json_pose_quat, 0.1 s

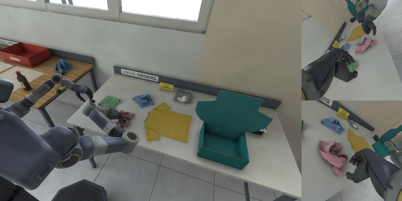R 484 -170 93, 10 -9 -99, 72 -68 13, 34, tips 15 23 124, 21 71 125, 4 71 125, -12 71 122, -28 74 109. L 540 90 161, 8 -19 -98, -41 89 -21, 31, tips 15 -24 124, 21 -70 125, 4 -69 125, -13 -70 122, -28 -72 109. Base. Camera -116 -610 923, 71 23 -66, 33 -94 4
{"right": {"position": [0.484, -0.170, 0.093], "rotation": [0.061, 0.915, 0.398, 0.028], "gripper": 0.034, "thumb": [0.015, 0.023, 0.124], "index": [0.021, 0.071, 0.125], "middle": [0.004, 0.071, 0.125], "ring": [-0.012, 0.071, 0.122], "little": [-0.028, 0.074, 0.109]}, "left": {"position": [0.540, 0.090, 0.161], "rotation": [0.020, -0.216, 0.971, -0.104], "gripper": 0.031, "thumb": [0.015, -0.024, 0.124], "index": [0.021, -0.070, 0.125], "middle": [0.004, -0.069, 0.125], "ring": [-0.013, -0.070, 0.122], "little": [-0.028, -0.072, 0.109]}, "base": [0.000, 0.000, 0.000]}

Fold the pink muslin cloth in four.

{"right": {"position": [0.483, -0.170, 0.090], "rotation": [0.051, 0.927, 0.370, 0.023], "gripper": 0.041, "thumb": [0.015, 0.019, 0.124], "index": [0.021, 0.075, 0.125], "middle": [0.004, 0.074, 0.125], "ring": [-0.012, 0.075, 0.122], "little": [-0.028, 0.077, 0.109]}, "left": {"middle": [0.004, -0.070, 0.126]}}
